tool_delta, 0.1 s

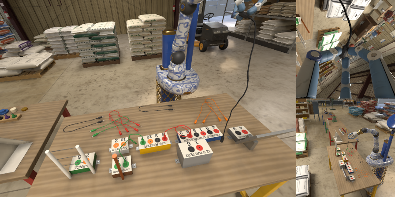R 300 46 498, -30 55 -78, 11 -79 -60, 16, tips 0 -17 146, 13 6 145, -14 8 145. Base. Camera 714, -3 60 80, 100 6 0

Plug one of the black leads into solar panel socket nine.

R501500501500500500492t500508496i501499499m501495498 B472513500
